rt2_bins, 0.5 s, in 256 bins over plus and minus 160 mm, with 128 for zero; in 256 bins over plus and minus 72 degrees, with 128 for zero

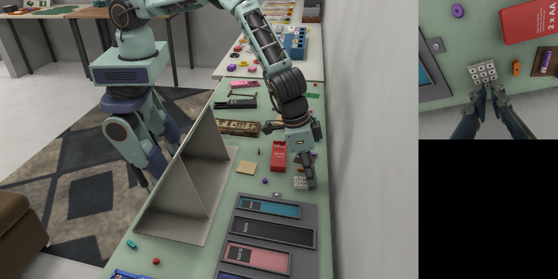R 604 -409 30, 30 -3 -95, 10 99 0, 11. Base. Camera 430 -1047 588, -13 82 -56, 99 11 -6

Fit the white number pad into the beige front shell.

0 124 134 165 128 128 135 240 128 128 128
